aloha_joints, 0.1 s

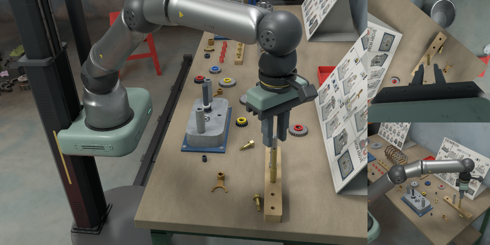R joints 38 43 6 50 -4 88 17, 568 -376 142, 0 0 -100, -77 -64 0, 25. Torso joints 342. Camera 550 -1071 638, -20 81 -55, 98 18 -9
[0.664, 0.754, 0.104, 0.866, -0.071, 1.527, 0.290, 0.23, 0.342]

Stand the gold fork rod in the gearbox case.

[0.664, 0.752, 0.103, 0.878, -0.071, 1.515, 0.290, 0.23, 0.342]
